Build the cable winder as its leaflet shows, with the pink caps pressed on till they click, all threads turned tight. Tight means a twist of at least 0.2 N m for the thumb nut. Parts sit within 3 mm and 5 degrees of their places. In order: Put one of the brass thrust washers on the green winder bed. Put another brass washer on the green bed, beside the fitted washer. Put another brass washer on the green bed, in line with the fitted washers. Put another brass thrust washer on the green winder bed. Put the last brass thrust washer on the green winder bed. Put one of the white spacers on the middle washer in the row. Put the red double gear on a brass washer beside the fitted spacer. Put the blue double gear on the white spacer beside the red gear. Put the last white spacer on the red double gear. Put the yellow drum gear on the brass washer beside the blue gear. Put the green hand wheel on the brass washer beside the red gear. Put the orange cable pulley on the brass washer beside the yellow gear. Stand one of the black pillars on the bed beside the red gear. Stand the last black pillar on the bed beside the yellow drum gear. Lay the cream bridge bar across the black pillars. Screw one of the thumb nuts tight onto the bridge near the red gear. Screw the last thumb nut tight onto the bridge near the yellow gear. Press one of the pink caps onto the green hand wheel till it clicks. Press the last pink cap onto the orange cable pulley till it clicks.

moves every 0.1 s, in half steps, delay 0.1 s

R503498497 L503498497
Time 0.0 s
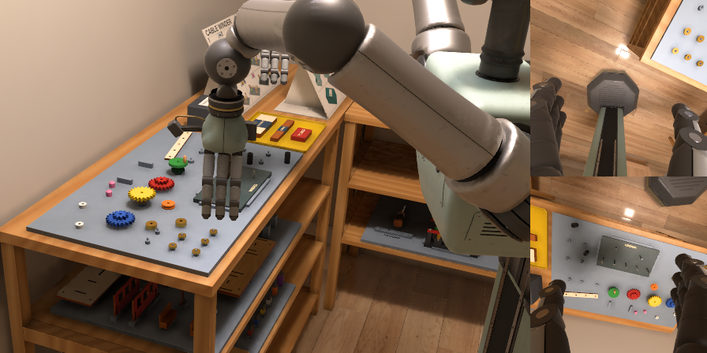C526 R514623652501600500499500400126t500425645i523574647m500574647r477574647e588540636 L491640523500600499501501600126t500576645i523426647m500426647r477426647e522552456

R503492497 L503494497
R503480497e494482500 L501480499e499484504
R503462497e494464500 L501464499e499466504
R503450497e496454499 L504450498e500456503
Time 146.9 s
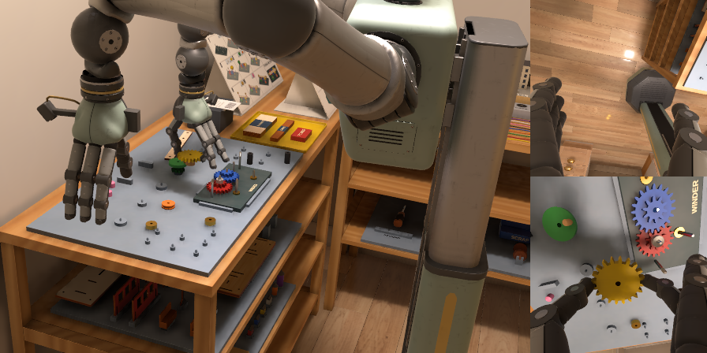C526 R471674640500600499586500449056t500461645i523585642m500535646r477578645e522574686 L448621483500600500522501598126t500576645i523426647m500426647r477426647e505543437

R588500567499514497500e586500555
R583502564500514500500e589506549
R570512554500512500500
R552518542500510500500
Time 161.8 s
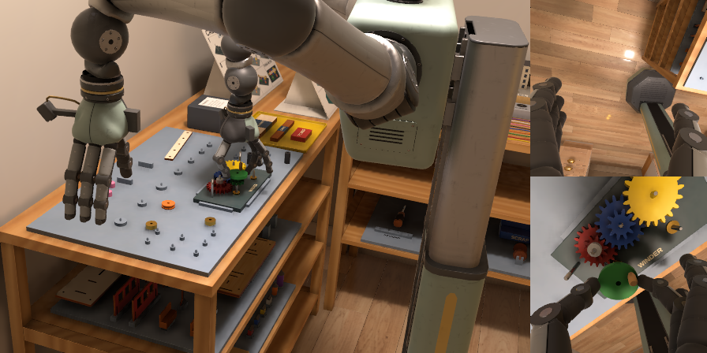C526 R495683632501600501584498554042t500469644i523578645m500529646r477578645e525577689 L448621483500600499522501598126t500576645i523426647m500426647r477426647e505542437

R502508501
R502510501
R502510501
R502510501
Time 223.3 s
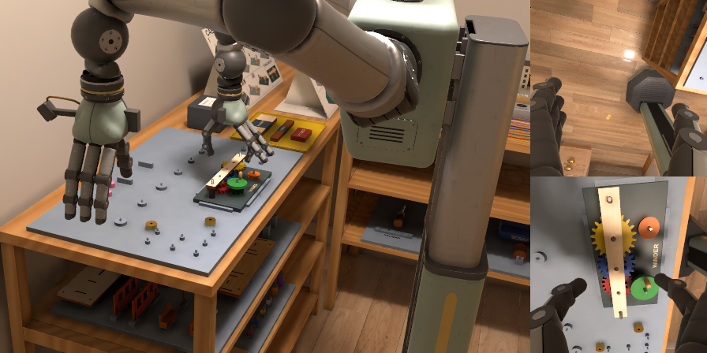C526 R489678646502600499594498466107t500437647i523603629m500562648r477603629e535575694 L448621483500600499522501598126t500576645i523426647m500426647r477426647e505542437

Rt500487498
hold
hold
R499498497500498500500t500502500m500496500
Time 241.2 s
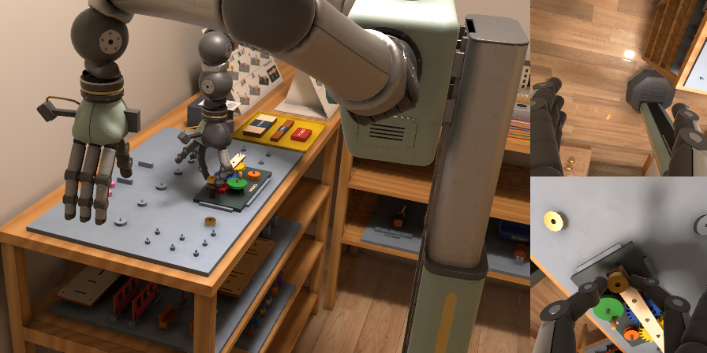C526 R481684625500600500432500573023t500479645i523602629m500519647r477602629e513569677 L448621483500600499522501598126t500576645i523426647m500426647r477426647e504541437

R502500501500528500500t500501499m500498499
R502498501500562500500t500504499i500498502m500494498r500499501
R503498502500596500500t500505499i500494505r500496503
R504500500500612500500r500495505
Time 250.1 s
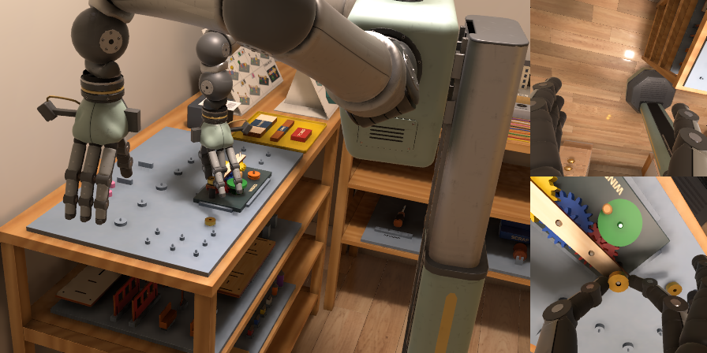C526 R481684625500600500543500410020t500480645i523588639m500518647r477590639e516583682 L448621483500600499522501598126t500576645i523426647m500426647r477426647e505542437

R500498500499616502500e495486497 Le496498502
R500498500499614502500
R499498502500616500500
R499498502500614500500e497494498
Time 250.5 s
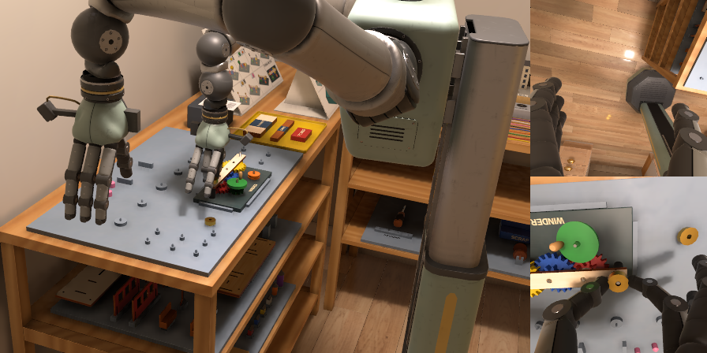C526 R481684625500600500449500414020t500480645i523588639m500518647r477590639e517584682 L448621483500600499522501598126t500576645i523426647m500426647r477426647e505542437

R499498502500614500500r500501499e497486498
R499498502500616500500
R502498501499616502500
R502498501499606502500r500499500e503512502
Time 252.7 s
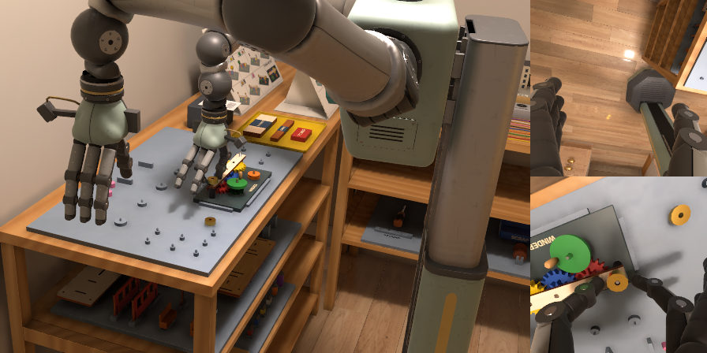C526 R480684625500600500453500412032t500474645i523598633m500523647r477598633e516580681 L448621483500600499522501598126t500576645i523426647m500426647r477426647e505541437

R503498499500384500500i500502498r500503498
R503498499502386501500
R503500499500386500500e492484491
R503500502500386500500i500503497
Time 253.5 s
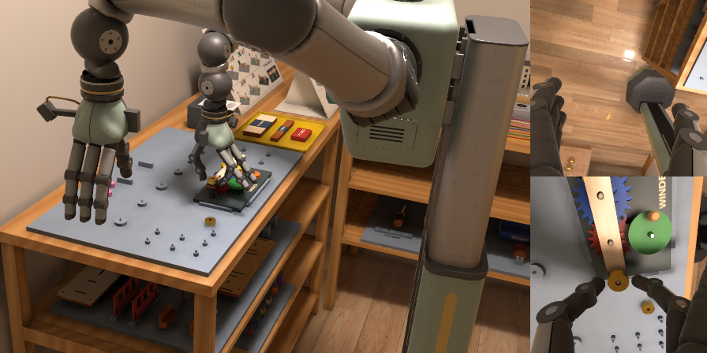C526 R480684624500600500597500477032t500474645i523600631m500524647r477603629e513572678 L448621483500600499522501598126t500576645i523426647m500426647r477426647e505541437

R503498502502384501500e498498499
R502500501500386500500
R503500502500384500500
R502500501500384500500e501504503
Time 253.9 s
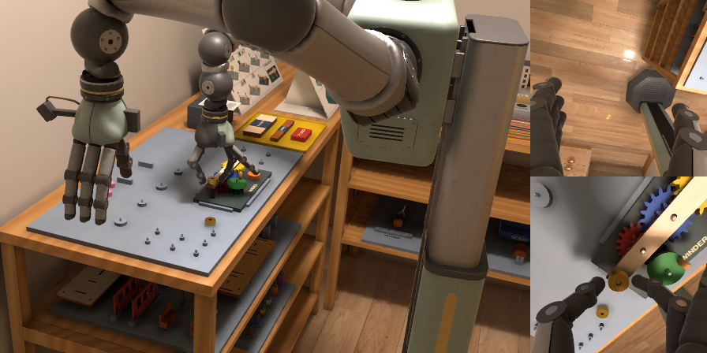C526 R481684625500600500581500559032t500474645i523601631m500524647r477603629e513571678 L448621483500600499522501598126t500576645i523426647m500426647r477426647e505541437

R502498501500384500500
R502498501500384500500
R502498501499384502500e502504501
R502500501499386502500
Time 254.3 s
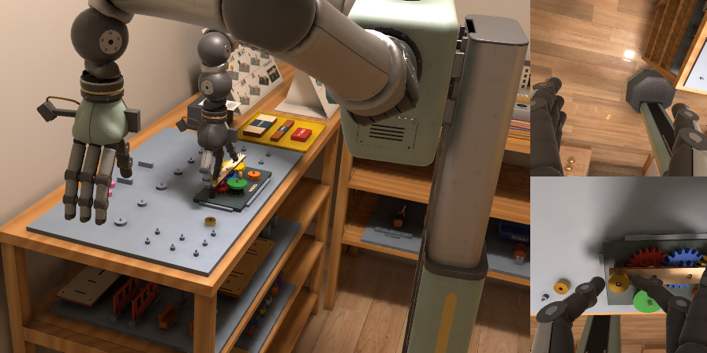C526 R481684625500600500508500600032t500474645i523601631m500524647r477603629e513571678 L448621483500600499522501598126t500576645i523426647m500426647r477426647e505541437

R502498504502384501500
R502498501502392501500
R502498501500434500500
R502500501500476500500
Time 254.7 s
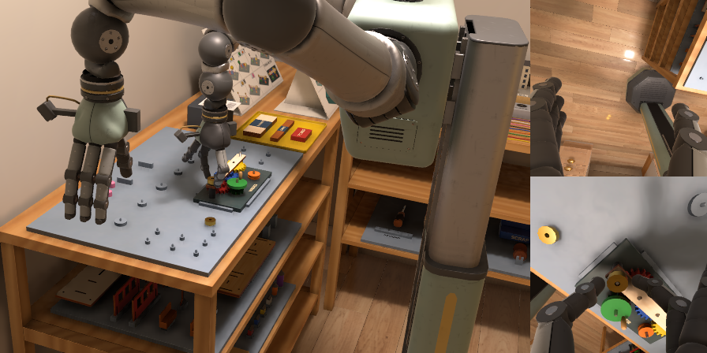C526 R480684625500600500439499579032t500474645i523601631m500524647r477603629e512570677 L448621483500600499522501598126t500576645i523426647m500426647r477426647e505542437

R502498501500496500500
hold
Rt500502500i500502498m500498500
Rt500505500m500495500
Rt500505500
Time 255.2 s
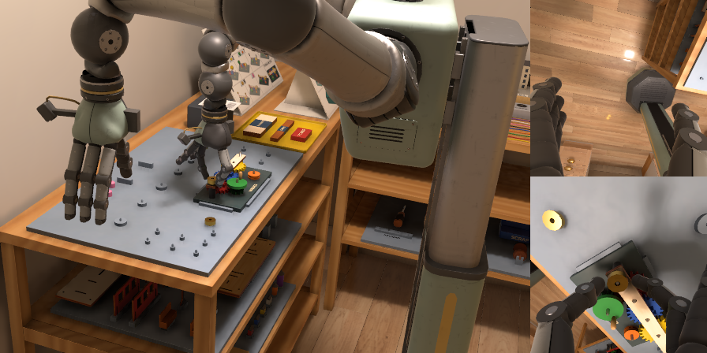C526 R480684625500600500431500572030t500475645i523600631m500523647r477603629e512569677 L448621483500600499522501598126t500576645i523426647m500426647r477426647e505542437

R503500499500502500500t500505500m500495500
R503500499500506500500t500505500m500495500
R502498501500514500500t500500499m500495500
R502498501499528502500t500503499i500502498m500495498r500499501
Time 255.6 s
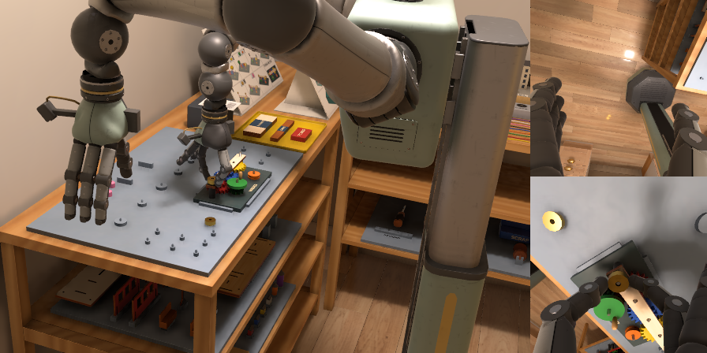C526 R481684625500600500432500574022t500479645i523600632m500519647r477603629e512569677 L448621483500600499522501598126t500576645i523426647m500426647r477426647e505542437

R502500501499564502500t500504498i500499501m500494497r500496503
R504500500500596500500t500506499i500498502r500495504
R504498500500612500500i500497502m500494498r500495504
R503498499500614500500i500497502r500494505e501518503
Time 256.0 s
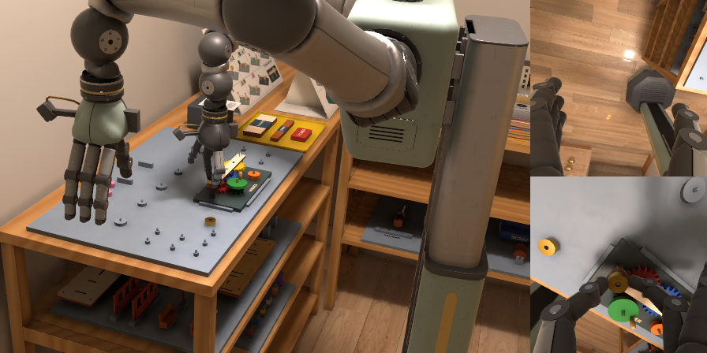C526 R480684625500600500471500596021t500479645i523598633m500518646r477599632e513572678 L448621483500600499522501598126t500576645i523426647m500426647r477426647e505542437

R503498499500616500500t500504499r500494505
R504498500500616500500i500496503r500494504
R504498500497614501500i500495504r500498501e506514506
R503500499497616501500
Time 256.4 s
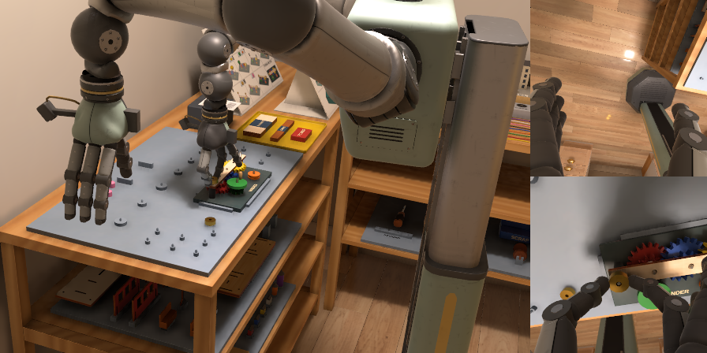C526 R481684625500600501553500585020t500480645i523595635m500518647r477593637e514576680 L448621483500600499522501598126t500576645i523426647m500426647r477426647e505541437

R503498499500614500500i500497502r500498501
R503498499500614500500i500501499r500497502
R501498498500616500500e499516502
R501498498500614500500i500500499m500493498
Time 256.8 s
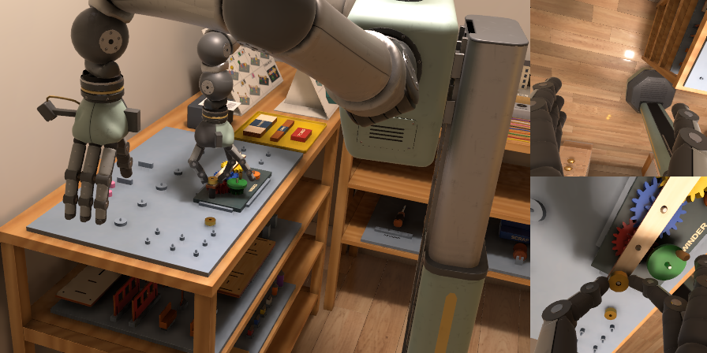C526 R481684625500600500599500515020t500480645i523591639m500518647r477591638e516580681 L448621483500600499522501598126t500576645i523426647m500426647r477426647e505541437

R501500498500616500500
R501500498500616500500i500497502e500516500
R501498498500614500500
R501498498499614502500e502512501
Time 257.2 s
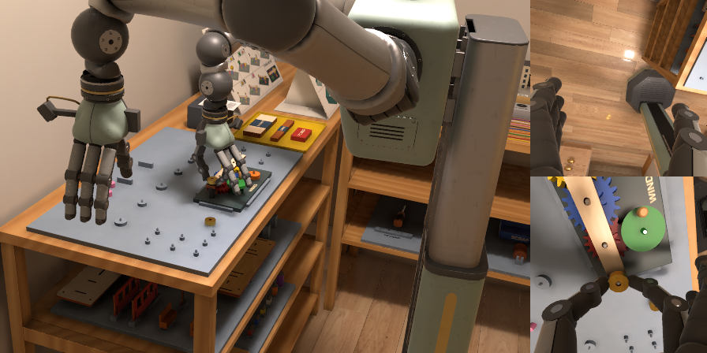C526 R481684625500600500576500435020t500480645i523590638m500518647r477589639e516583682 L448621483500600499522501598126t500576645i523426647m500426647r477426647e505541437

R498498499499614502500e497490498
R500498500500616500500
R500498500500614500500e500506500
R500498500499614502500
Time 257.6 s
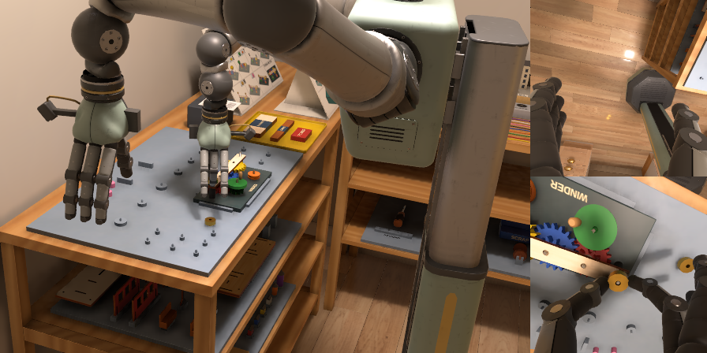C526 R481684624500600501490501401020t500480645i523589639m500517647r477589639e516584682 L448621483500600499522501598126t500576645i523426647m500426647r477426647e505541437

R500498500499616502500e498494499
R502498501498616499500e497488498
R501498503498616499500
R501500503500616500500
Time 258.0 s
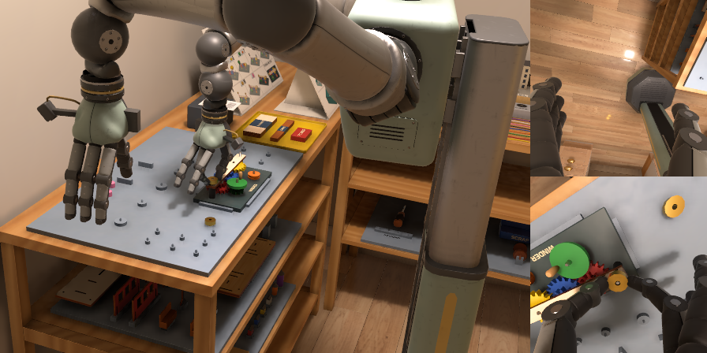C526 R480684624500600500425500434020t500479645i523589639m500517647r477589639e516583682 L448621483500600499522501598126t500576645i523426647m500426647r477426647e505541437

R502498501500616500500e502512501
R502498501500606500500
R502498501500568500500
hold
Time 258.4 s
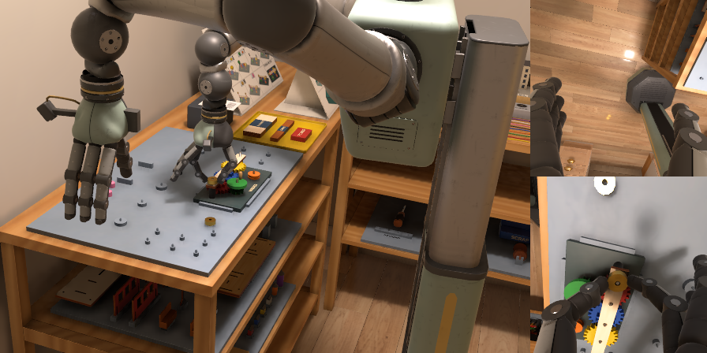C526 R480684625500600500402500518020t500479645i523589639m500517647r477589639e517586682 L448621483500600499522501598126t500576645i523426647m500426647r477426647e505541437

hold
hold
Rt500503499m500497499
R502498501499498502500t500499500m500499500
R502498501499490502500m500501500
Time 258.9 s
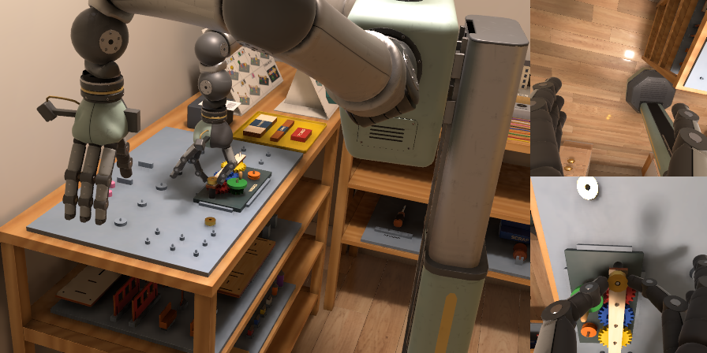C526 R480684625500600500402500522020t500479645i523589639m500517647r477589639e517587682 L448621483500600499522501598126t500576645i523426647m500426647r477426647e505541437

R502500501500474500500t500499500m500501500
R503500499502438501500t500499500m500502500e491488492
R503500499502404501500t500499500
R501500498500388500500t500495500m500504500
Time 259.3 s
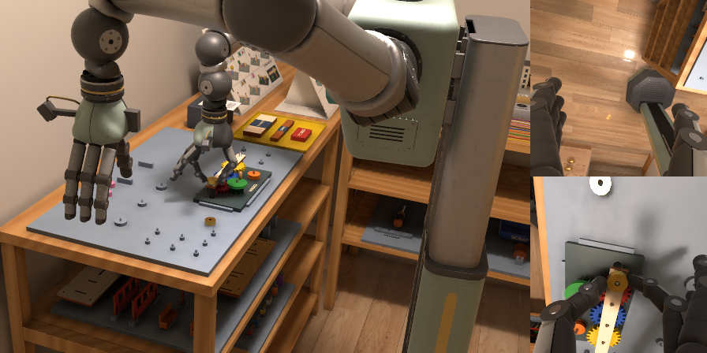C526 R480684625499600500401499488024t500477645i523589639m500519647r477589639e517584682 L448621483500600499522501598126t500576645i523426647m500426647r477426647e505541437

R502500501500386500500
R502498501500386500500i500501499m500503500r500501499e491484492
R503498499500384500500t500499500i500504497m500502500r500504498
R503500499500382500500t500501500i500508495r500508495
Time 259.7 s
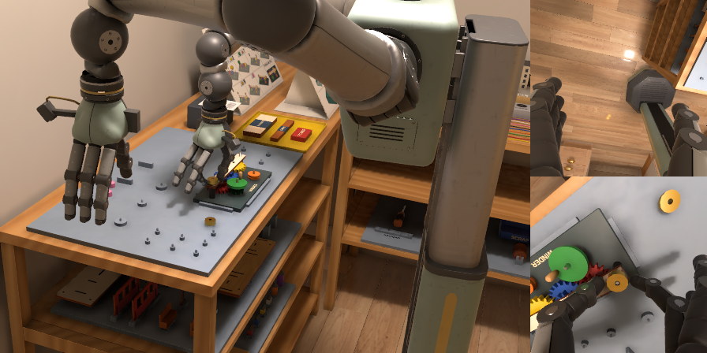C526 R480684624500600500435500424031t500473646i523589639m500522647r477589639e516583682 L448621483500600499522501598126t500576645i523426647m500426647r477426647e505541437

R503500499500384500500i500510493r500509493e492484493
R503498499502384501500i500508494
R504498500502386501500r500504497
R503498502500386500500i500503497r500502498e494480494
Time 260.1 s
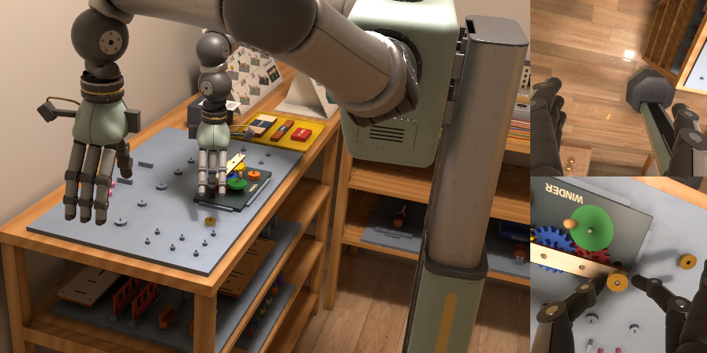C526 R480684624500600500527501404031t500474645i523599632m500523647r477596635e515578680 L448621483500600499522501598126t500576645i523426647m500426647r477426647e505542437

R502500501500384500500
R503500499500382500500i500502498r500504497
R504500500500384500500r500504497
R502496501500384500500e493480492
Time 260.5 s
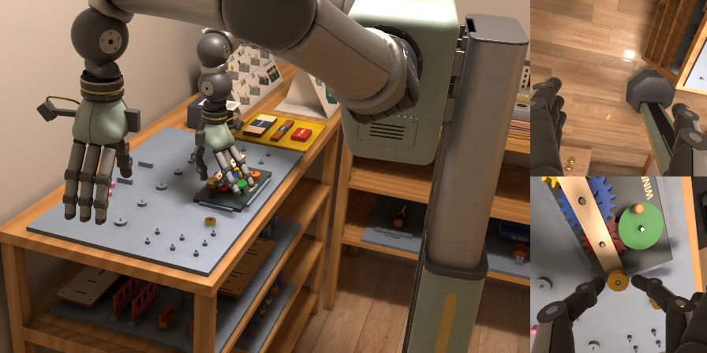C526 R481684624500600500591500459031t500474645i523601630m500523647r477596635e514575679 L448621483500600499522501598126t500576645i523426647m500426647r477426647e504541437

R503498502500386500500i500501499r500504497
R503498502500384500500r500504496e493478489
R503498502500384500500e498496496
R502498501499384502500r500504496
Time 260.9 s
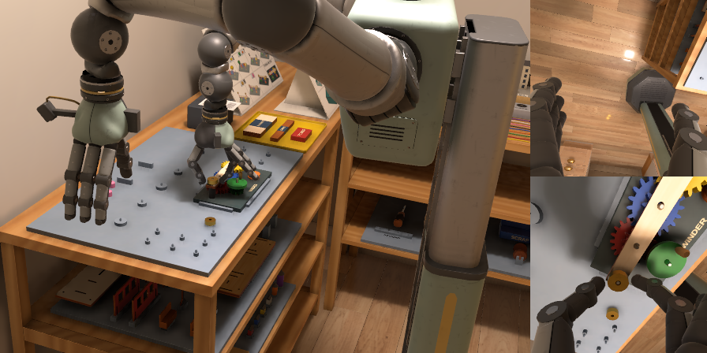C526 R481684624500600500591500542031t500474645i523602629m500523647r477599632e513571678 L448621483500600499522501598126t500576645i523426647m500426647r477426647e505541437

R503500502499384502500r500504496
R501500503500384500500r500504496e498504499
R502498501502384501500
R502498501500384500500
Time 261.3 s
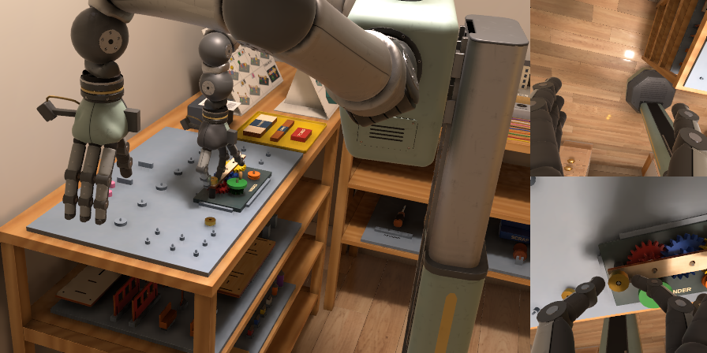C526 R481684625500600500537500593031t500474645i523602629m500523647r477599632e513571678 L448621483500600499522501598126t500576645i523426647m500426647r477426647e505541437

R502498501500384500500e498500499
R501498503500384500500r500504496e500510500
R501500503500392500500
R502500501500432500500
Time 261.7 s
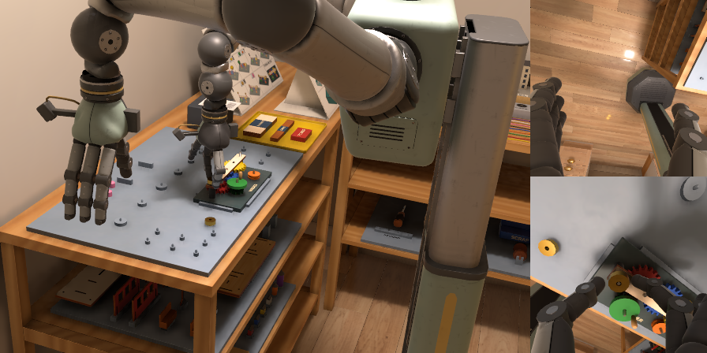C526 R481684625500600500444500583031t500474645i523602629m500523647r477598633e513571678 L448621483500600499522501598126t500576645i523426647m500426647r477426647e505542437

hold
R503498499499496502500r500504496
R502498501
hold
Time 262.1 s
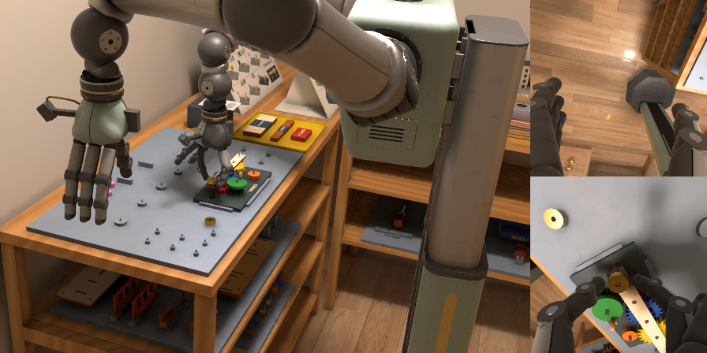C526 R480684625500600500428500570031t500474645i523602629m500523647r477598633e513571678 L448621483500600499522501598126t500576645i523426647m500426647r477426647e505541437

Rt500503500m500498500
Rt500506500m500494500
R502498501500502500500
Rt500503499m500497499
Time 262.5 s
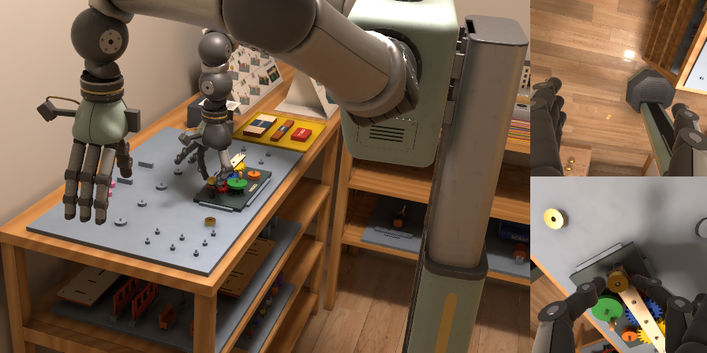C526 R480684625500600500429500570026t500477645i523602629m500520647r477598633e513571678 L448621483500600499522501598126t500576645i523426647m500426647r477426647e505541437

R503498502500504500500t500506498i500498502m500492497r500503497
R503498502500514500500t500510496i500495504m500487495r500499500
R502498501500530500500t500511496i500494505m500485494r500497503
R502498501500564500500i500494505m500486495r500496503
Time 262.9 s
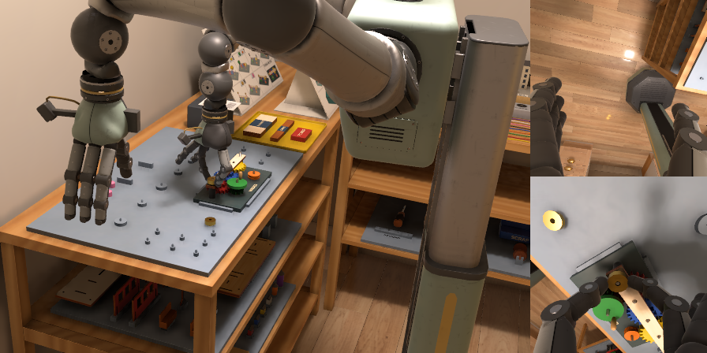C526 R481684625500600500435500576020t500480645i523600631m500517646r477595635e513571678 L448621483500600499522501598126t500576645i523426647m500426647r477426647e505541437

R504498500500596500500t500511496i500494505r500496503
R504498500500610500500i500493505r500496503
R503498499500616500500i500493505r500496503e501512503
R503498499500616500500t500510497i500493504
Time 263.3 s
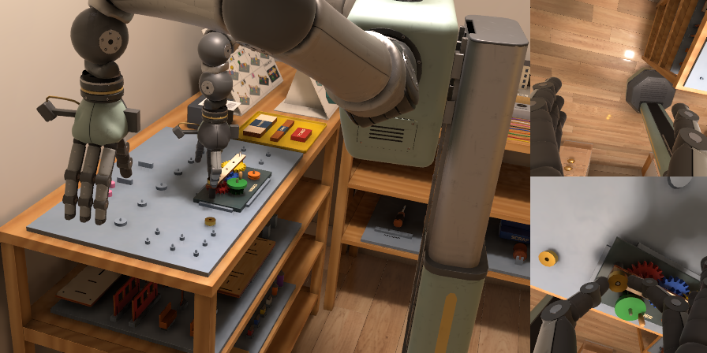C526 R481684625500600500489500599019t500480645i523594636m500517646r477592638e514575679 L448621483500600499522501598126t500576645i523426647m500426647r477426647e505541437

R503498499500616500500i500493504
R503498499500614500500i500493504
R503498499500614500500i500493504
R503498499499614502500i500493504e502514504 Le494498506
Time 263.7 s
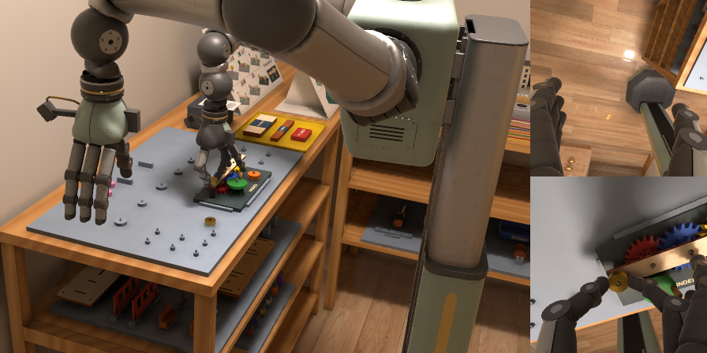C526 R481684625500600500575500566019t500480645i523585642m500517646r477589640e515579681 L448621483500600499522501598126t500576645i523426647m500426647r477426647e505541437

R503498499499616502500
R501498498500614500500
R501498498500616500500
R501498498500618500500e500514500
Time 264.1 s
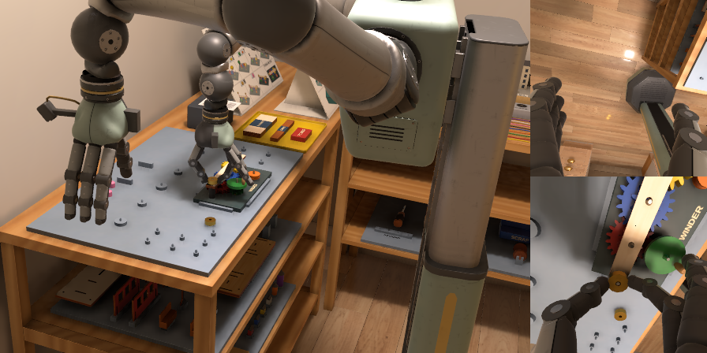C526 R481684625500600500600500497019t500480645i523579645m500517646r477589640e516582681 L448621483500600499522501598126t500576645i523426647m500426647r477426647e505541437

R500498500499616502500
R500498500499614502500e502510501
R500498500500616500500e497492498
R500498500498616499500e497490498
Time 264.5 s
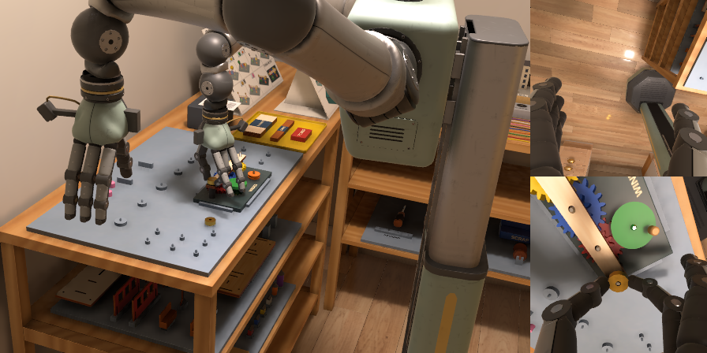C526 R481684625500600500562501422019t500480645i523579645m500517646r477589640e517584682 L448621483500600499522501598126t500576645i523426647m500426647r477426647e505541437

R500496500500618500500
R500496500500616500500e500504500
R500498500500614500500e497490498
R502498501500618500500
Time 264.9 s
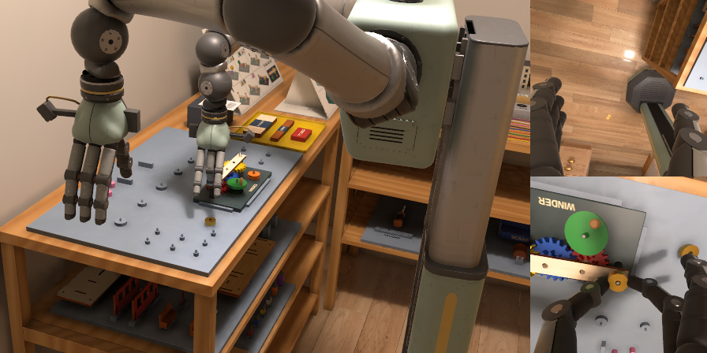C526 R480684624500600500482500402019t500480645i523579645m500517646r477589640e516584682 L448621483500600499522501598126t500576645i523426647m500426647r477426647e505541437

R503498502500610500500
R504498500500568500500e502508501
R506498497500526500500
hold
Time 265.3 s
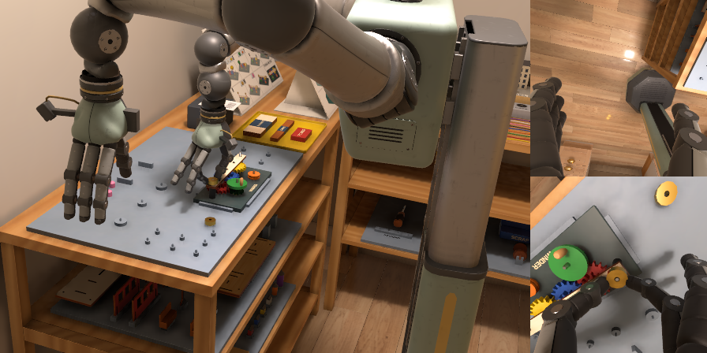C526 R480684625500600500421500439018t500480645i523579645m500515646r477589640e517584682 L448621483500600499522501598126t500576645i523426647m500426647r477426647e505541437

hold
R503498499500500500500i500499500m500489496
hold
R504498498
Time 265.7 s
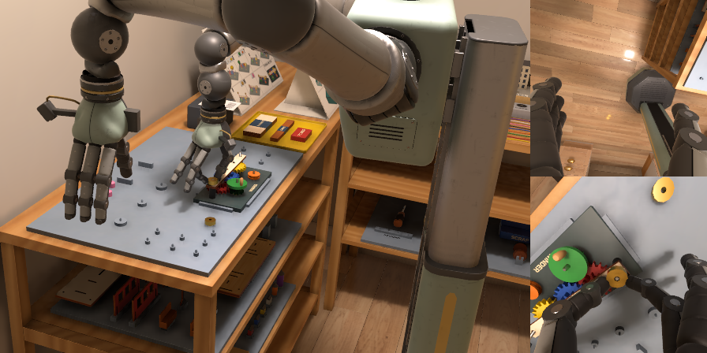C526 R479684626499600501420500440017t500480645i523578645m500515646r477589640e517584682 L448621483500600499522501598126t500576645i523426647m500426647r477426647e505541437

hold
R503498499500500500500
hold
R503498499
hold
hold
R503498499
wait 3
R506498497t500505498m500494498
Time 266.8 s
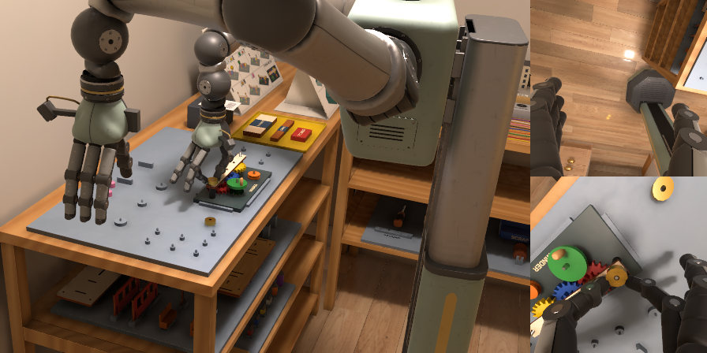C526 R479684626499600501420500440017t500481645i523578645m500515646r477589640e517584682 L448621483500600499522501598126t500576645i523426647m500426647r477426647e505541437

R508498493498496499500t500501500m500499500
R508498493498488499500t500499500m500501500
R508498493498474499500
R507498495500440500500t500499500m500501500
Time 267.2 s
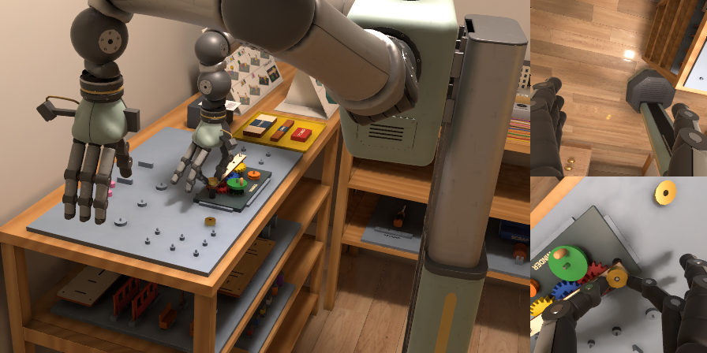C526 R480684625500600500426500433021t500479645i523578645m500517646r477589640e517584682 L448621483500600499522501598126t500576645i523426647m500426647r477426647e505541437

R505498496500404500500
R504500498501388498500t500496499m500503499e488482493
R503500499502384501500t500495499i500512494m500505499r500507495
R503498502502384501500i500514492m500505500r500509493
